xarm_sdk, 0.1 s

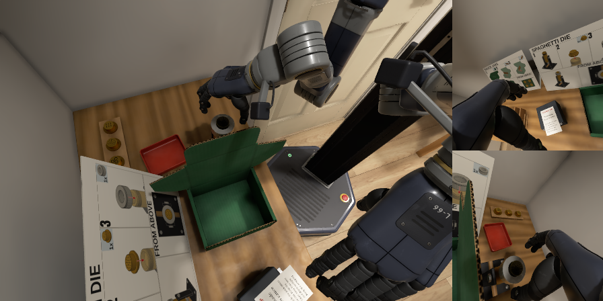R 393 -300 245, 0 0 -100, 35 -94 0, 76, tips 15 2 125, 24 93 126, 6 93 125, -10 41 66, -22 39 59. L 503 4 387, 0 0 -100, -100 0 0, 96, tips 15 12 123, 21 -106 124, 4 -106 125, -13 -107 122, -28 -104 102. Base. Camera 641 -93 716, -35 -27 -90, -68 74 4
right.set_servo_cartesian([392.6, -299.9, 245.2, -180.0, 0.0, 20.6])
right.set_gripper_position(673)
right.move_thumb(15.0, 1.6, 124.8)
right.move_index(23.8, 92.5, 125.7)
right.move_middle(5.8, 92.7, 125.4)
right.move_ring(-9.7, 40.6, 66.4)
right.move_little(-21.6, 39.1, 59.3)
left.set_servo_cartesian([503.4, 3.5, 387.3, 179.9, 0.1, -90.0])
left.set_gripper_position(850)
left.move_thumb(15.1, 12.0, 123.1)
left.move_index(21.1, -105.7, 124.2)
left.move_middle(4.0, -106.2, 125.3)
left.move_ring(-12.5, -106.9, 121.5)
left.move_little(-28.1, -104.4, 102.2)
base.move(0.0, 0.0, 0.0)

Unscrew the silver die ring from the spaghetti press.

right.set_servo_cartesian([392.6, -299.8, 241.3, -180.0, 0.0, 20.6])
right.set_gripper_position(678)
right.move_thumb(15.1, 1.3, 124.8)
right.move_index(23.8, 93.4, 125.9)
right.move_middle(5.8, 92.5, 125.3)
right.move_ring(-9.7, 40.6, 66.5)
right.move_little(-21.4, 39.1, 59.1)
left.set_servo_cartesian([503.3, 3.5, 387.3, 179.8, 0.1, -90.0])
base.move(0.1, 0.0, 0.0)
